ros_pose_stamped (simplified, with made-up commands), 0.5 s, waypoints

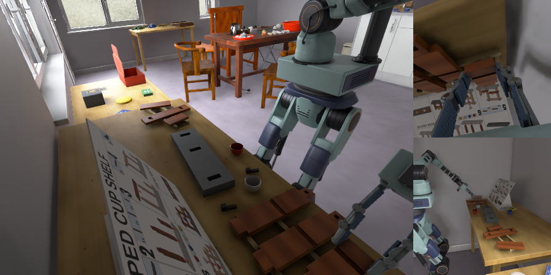R 495 469 71, 69 -6 -72, 10 100 1, 52. Base. Camera 824 525 459, -43 -73 -54, -84 54 -5
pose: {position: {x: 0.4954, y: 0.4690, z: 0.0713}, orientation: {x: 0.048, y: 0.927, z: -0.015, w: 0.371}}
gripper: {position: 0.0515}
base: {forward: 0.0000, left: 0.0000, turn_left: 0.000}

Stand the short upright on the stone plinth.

pose: {position: {x: 0.5070, y: 0.3169, z: 0.1186}, orientation: {x: -0.138, y: 0.943, z: -0.175, w: 0.246}}
gripper: {position: 0.0424}
